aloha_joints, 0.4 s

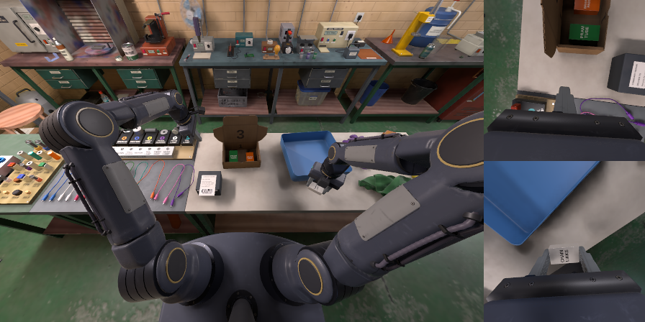R joints -12 16 -31 122 -17 39 29, 350 -309 84, 0 0 -100, -54 -84 0, 54. L joints 8 41 9 74 -13 61 -84, 581 205 130, 7 -25 -96, -100 -4 -6, 0. Torso joints 373. Base. Head 0 54. Camera 45 0 690, 59 0 -81, 0 -100 0
[0.131, 0.716, 0.158, 1.298, -0.221, 1.066, -1.464, 0.00, -0.214, 0.277, -0.542, 2.130, -0.303, 0.687, 0.499, 0.49, 0.373, 0.000, 0.000, 0.000, 0.001, 0.943]

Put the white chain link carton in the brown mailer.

[0.131, 0.716, 0.158, 1.298, -0.221, 1.066, -1.464, 0.00, -0.296, 0.385, -0.343, 2.003, -0.319, 0.790, 0.205, 0.44, 0.373, 0.000, 0.000, 0.000, -0.001, 0.943]
